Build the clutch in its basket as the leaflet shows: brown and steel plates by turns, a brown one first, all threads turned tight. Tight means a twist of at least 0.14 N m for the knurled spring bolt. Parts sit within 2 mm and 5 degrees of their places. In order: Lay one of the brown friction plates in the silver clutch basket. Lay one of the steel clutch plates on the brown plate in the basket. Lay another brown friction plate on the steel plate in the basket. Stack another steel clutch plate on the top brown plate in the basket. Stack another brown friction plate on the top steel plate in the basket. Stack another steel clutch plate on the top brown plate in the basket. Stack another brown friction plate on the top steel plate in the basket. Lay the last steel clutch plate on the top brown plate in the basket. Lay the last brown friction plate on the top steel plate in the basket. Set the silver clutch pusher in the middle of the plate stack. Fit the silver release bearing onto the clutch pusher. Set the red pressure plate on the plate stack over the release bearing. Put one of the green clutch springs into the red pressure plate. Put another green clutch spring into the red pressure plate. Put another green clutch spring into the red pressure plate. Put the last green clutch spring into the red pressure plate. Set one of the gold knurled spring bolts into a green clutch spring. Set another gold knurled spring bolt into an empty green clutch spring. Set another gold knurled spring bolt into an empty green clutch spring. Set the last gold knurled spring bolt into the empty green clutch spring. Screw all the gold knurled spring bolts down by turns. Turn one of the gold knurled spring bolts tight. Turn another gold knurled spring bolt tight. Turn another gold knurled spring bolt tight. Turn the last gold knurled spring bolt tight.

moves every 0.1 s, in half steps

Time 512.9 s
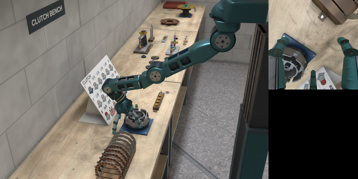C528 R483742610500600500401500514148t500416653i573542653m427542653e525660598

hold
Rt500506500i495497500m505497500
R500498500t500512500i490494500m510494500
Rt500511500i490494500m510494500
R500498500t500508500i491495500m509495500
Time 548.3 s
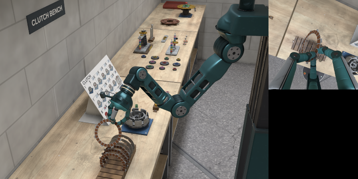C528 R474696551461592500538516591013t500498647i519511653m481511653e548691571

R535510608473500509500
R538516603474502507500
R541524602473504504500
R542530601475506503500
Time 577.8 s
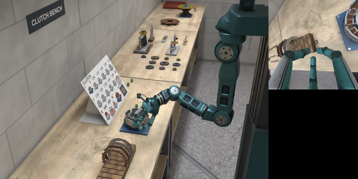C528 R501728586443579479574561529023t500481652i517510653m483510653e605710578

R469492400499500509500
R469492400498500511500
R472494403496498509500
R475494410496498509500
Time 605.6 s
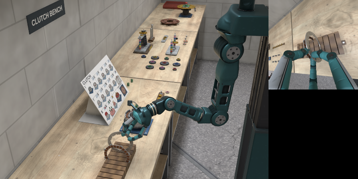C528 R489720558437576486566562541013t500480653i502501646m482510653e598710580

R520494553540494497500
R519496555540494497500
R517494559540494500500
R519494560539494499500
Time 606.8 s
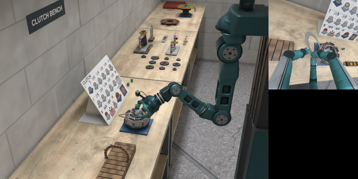C528 R500715598439567541559505581013t500480653i502501646m482510653e603710580

R518496571539494494500
R518502571539494494500
R518510568539494494500
R520522565539494494500
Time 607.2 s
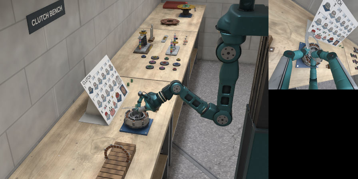C528 R504715613439556555555480581013t500480653i502501646m482510653e605710579

R522536555538492493500
R524550544535492494500
R520550527528492494500
R517542514519494496500
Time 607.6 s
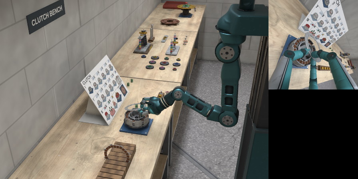C528 R508724623437544564549459577013t500480653i502501646m482510653e612709576

R509524504
hold
R500500500500500500500
hold
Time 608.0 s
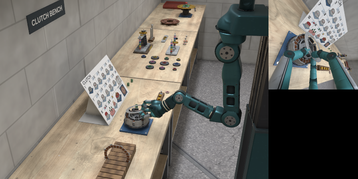C528 R509727623437543565547455576013t500480653i502501646m482510653e614709575

hold
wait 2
R500512500505498503500
R500524500508496505500
R503534499507496504500
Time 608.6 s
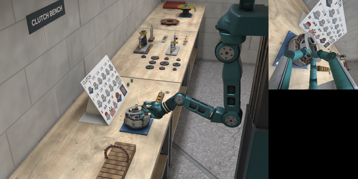C528 R509729623435540565547454575013t500480653i502501646m482510653e615709574

R503532499
R503530499
R500520500
R500510500
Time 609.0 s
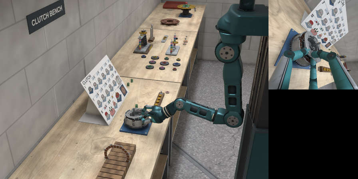C528 R509735623434538565547453575013t500480653i502501646m482510653e617708574

hold
R500500500
hold
Ri492495494
Rt500501500i497498498m501500500
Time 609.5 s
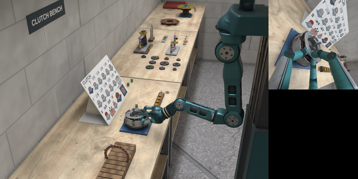C528 R509735623434538565547453575013t500480653i502501646m482510653e617708574

R500498500t500499500i501500500m499500500
R501496498
hold
R502498497495500497500
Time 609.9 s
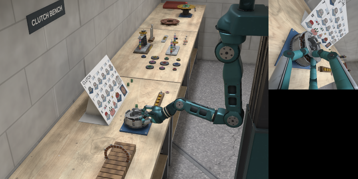C528 R509735623434538565547453575016t500478653i504503647m481511653e617708574

R503498495488500490500
R506498494483500482500i498499499
R507498493479500477500
R507498493474500474500
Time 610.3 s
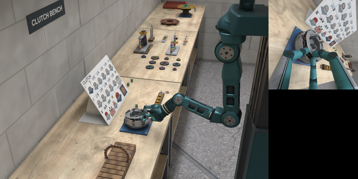C528 R510735622438549561543456579016t500478653i504502647m481511653e613709575

R506496494472502473500i498499499
R506496494474502474500
R506498494476500475500t500501500i500500499
R508506495480500480500t500502500i508505504m502499500
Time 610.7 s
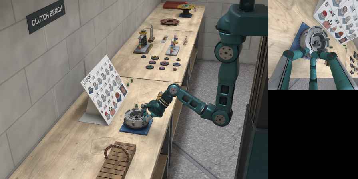C528 R512735620451572549535465587014t500479653i502501646m481511653e602710579

R505512496484500485500i511506506
R502522497i511506506
R500526500i507504503
R503522499
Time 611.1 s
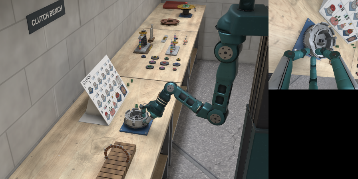C528 R513739619456579543533469589021t500480653i514508652m483510653e599710581

R503512499500500500500i503502501
R501504498
hold
hold
hold
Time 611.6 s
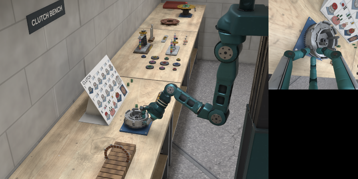C528 R513741619456579543533469589023t500480653i517510653m483510653e600710581

hold
R502478494
R500460481498500499500
R485456453498498496500
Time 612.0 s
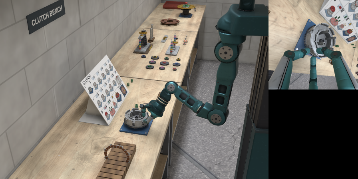C528 R513736617456579543533470589023t500480653i517510653m483510653e600710581

R469468423495496492500
R457476404497498491500
R453482399497500491500
R453484399498500489500
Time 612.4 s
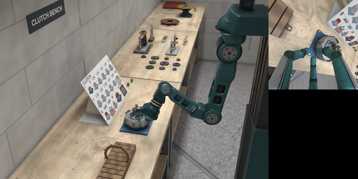C528 R506731600460582541530469590023t500480653i517510653m483510653e592709582

R455482400497502491500
R458480399498504492500
R459478398500506493500
R462476397500508496500
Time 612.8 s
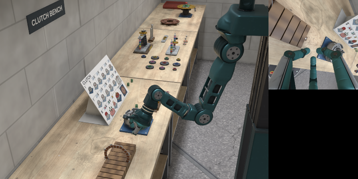C528 R497727576468585542531467589023t500480653i517510653m483510653e578707577

R462472397500510496500
R464472396502510497500
R466472397501510498500
R466476402501510498500
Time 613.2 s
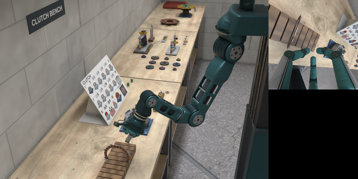C528 R490721555473585546537465586023t500480653i517510653m483510653e566701567

R464482412502510497500
R467498436502506497500
R473510461502504497500
R485510483
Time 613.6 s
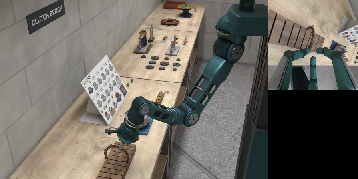C528 R484721543478584549540462583023t500480653i517510653m483510653e557694558

hold
hold
hold
hold
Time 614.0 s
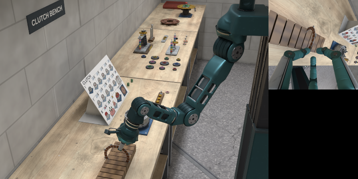C528 R484721543478585548540463584023t500480653i517510653m483510653e557694557

hold
hold
R493516503
R488532504
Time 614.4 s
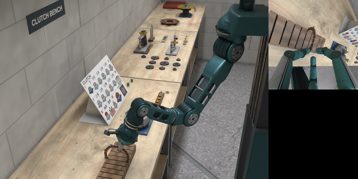C528 R483724544478585548540463584023t500480653i517510653m483510653e557694557

R487536506
R489528502
R491518499
R493510496
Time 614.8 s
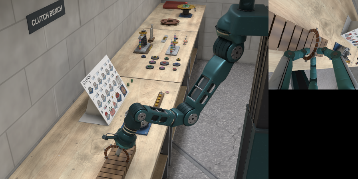C528 R480729544478585549540463584023t500480653i517510653m483510653e557694558

R498504496
hold
hold
hold
Rt500518494
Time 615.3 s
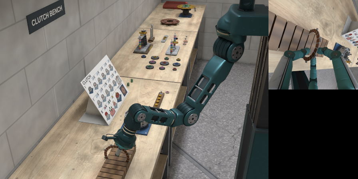C528 R480729543478585548540463584022t500481653i517510653m483510653e557694558

Rt500522490
Rt500521490
Rt500519488
Rt500519488i498499499m502499499
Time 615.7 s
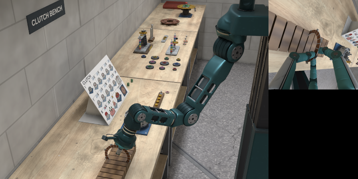C528 R480729543478585548540463584014t500497647i518511653m482511653e557694558

hold
Ri496498498m504498498
Rt500516489i495498498m505498498
Ri495498498m505498498
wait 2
R498490499
R499476497
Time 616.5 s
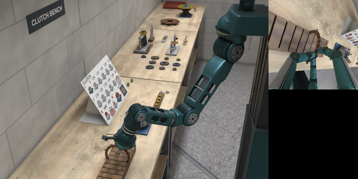C528 R480729543478585548540463584014t500499647i519511653m481511653e557694558

R499454497
R501442503
R504450531488504507500
R508468565476508511500
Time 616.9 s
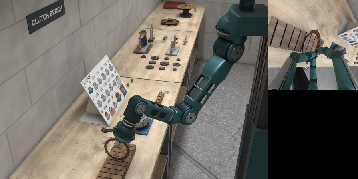C528 R480719545476585546542466584014t500499647i519511653m481511653e555693558

R515490591467508514500
R517498603464508515500
R522504607464510515500
R526504604464510512500
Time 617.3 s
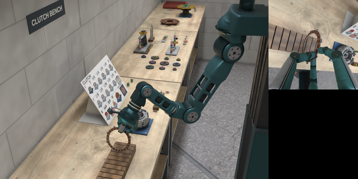C528 R483718564469592526549492587014t500499647i519511653m481511653e563701574

R530502602464508512500
R532500602465508513500
R533500597465510513500
R534500595465510513500
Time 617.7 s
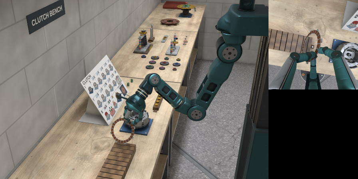C528 R490718584462592504554519582014t500499647i519511653m481511653e574705585

R533498593464510515500
R534498591466510516500
R533500590466512516500
R532502592466512516500
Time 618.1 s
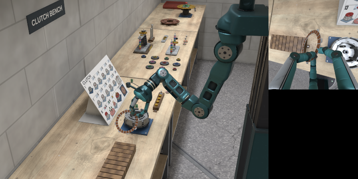C528 R496717602451586484556544570014t500499647i519511653m481511653e583707592

R533508593468512517500
R533512593468514517500
R536518592468514517500
R537522590468514517500
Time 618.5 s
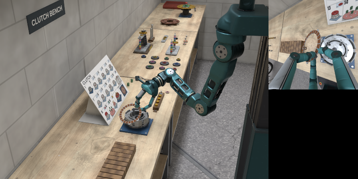C528 R503719621439574470555566552014t500499647i519511653m481511653e587707598

R539530584469512516500
R539536577470512514500
R532532558475510510500
R523524538484508506500
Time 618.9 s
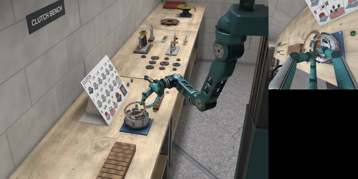C528 R509725635430560462551580533014t500499647i519511653m481511653e589705605

R511512519493504503500
hold
hold
hold
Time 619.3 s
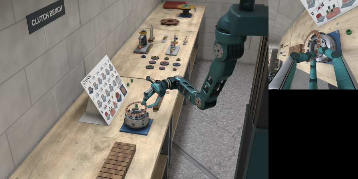C528 R511727639428557461550582528014t500499647i519511653m481511653e589705607

hold
hold
hold
R503514499498504503500
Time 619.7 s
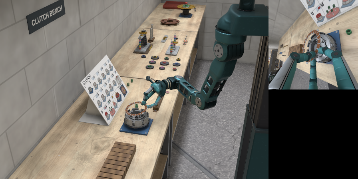C528 R511727639428557461550582528014t500499647i519511653m481511653e589705607

R504528498497508505500
R504536498
R503532499
R500526500
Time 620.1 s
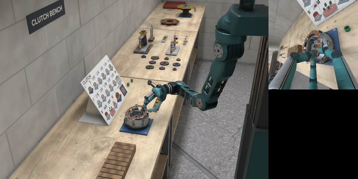C528 R512734639425555462549584525014t500499647i519511653m481511653e590705605

R500518500
R500508500
hold
R500500500
hold
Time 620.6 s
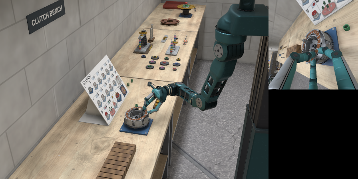C528 R512735639425555462549583525014t500499647i519511653m481511653e590705606

Rt500512492i497498499m503498499
R500498500t500504498i499499500m501499500
Rt500499500i501500500m499500500
R502498501i501501500m499501500
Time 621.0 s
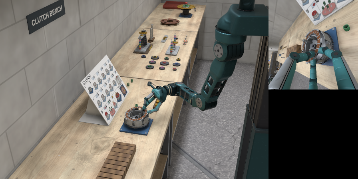C528 R512735639425555462549583525016t500496648i519511654m481511654e590705606

R502498501501500498500t500499499i502501499m498501499
R503498502503500495500t500499499i502501499m498501499
R505498503506498487500i502501500m498501500
R508498505510498480500
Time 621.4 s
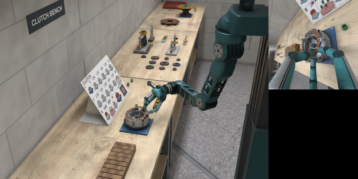C528 R513735640429561464554580528021t500495647i522512653m478513653e590705606

R512498508513498475500
R513500506513498473500
R513502506512496474500
R508508505511496479500t500499501
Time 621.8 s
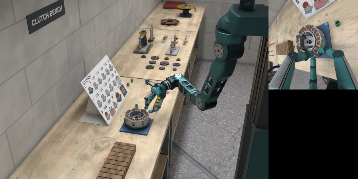C528 R516736641442575469566566536021t500495647i522513653m478513653e589705606

R505514503507498485500t500491503i498499499m502499499
R502522501503500492500t500489504i496498499m504498499
R503526499t500490503i495497499m505497499
R502520501t500494502
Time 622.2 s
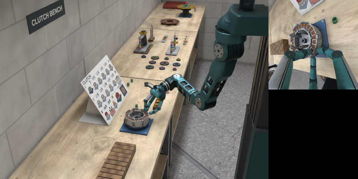C528 R516740641446579470569562538022t500483651i518510652m482510652e589705606

R502512501
Rt500498501
hold
hold
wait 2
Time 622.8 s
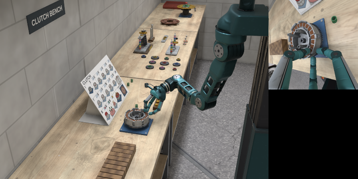C528 R516741642446579470569562538022t500481652i517510652m483510652e589705606

R503478502t500499500i501500500m499500500
R505454503
R505430503
R503422499
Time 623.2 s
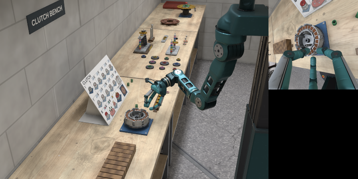C528 R517731642446579471569562538023t500480652i517510652m483510652e589705606

R500430500
R498450499
R498474499
hold
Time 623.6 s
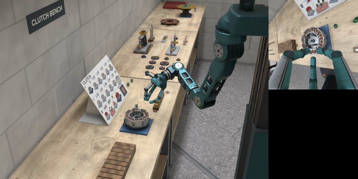C528 R517722642446579470569562538024t500480652i517510652m483510652e588704608

hold
hold
B501500497
B505500487
B511500471
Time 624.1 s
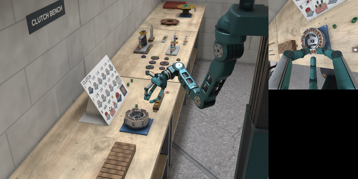C528 R518722644445579471570562536024t500480652i517510652m483510652e588704608

B517499455
R498502503 B521499442
B525498433
B528498426
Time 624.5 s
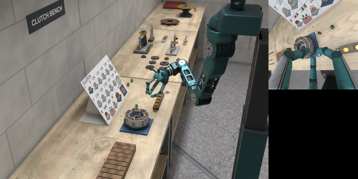C528 R522722663441579481575562524024t500480652i517510652m483510652e585704615

R501500503 B529498423
B528498424
B527498427
B525498434
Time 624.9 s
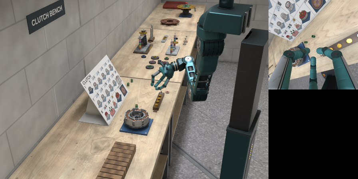C528 R530722683439579492578562509024t500480652i517510652m483510652e583704625

B522499444
B517499456
R499498497 B511499470
B505500485
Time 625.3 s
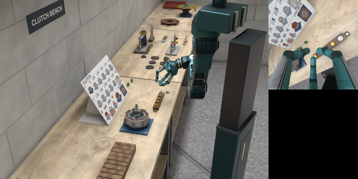C528 R538722697438579501579562498024t500480652i517510652m483510652e582704631

R499498494
hold
hold
hold
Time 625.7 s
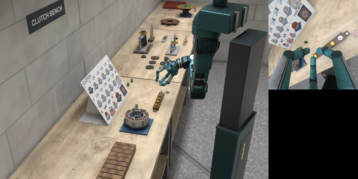C528 R538722696438579501579562498024t500480652i517510652m483510652e582704631

hold
R501510510500500493500
R503518518499500483500
R502528530498500473500
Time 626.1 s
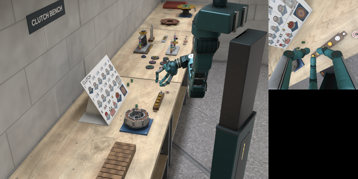C528 R538724698443582501582557498024t500480652i517510652m483510652e582703633

R504534538498500466500
R506538542500500462500
R506538542500500462500
R505540541499500461500
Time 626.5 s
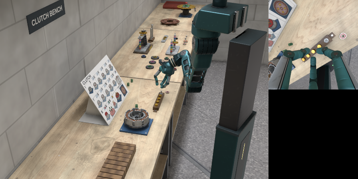C528 R540733707468595500595532498024t500480652i517510652m483510652e579700641

R505540541499500461500
R505538541500498462500
R505536537501500465500
R505528529501500472500
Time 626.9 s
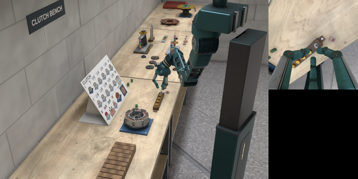C528 R542741715493600499600507498024t500480652i517510652m483510652e573694649

R504520519501500479500
R502508511
R501502503500500496500
hold
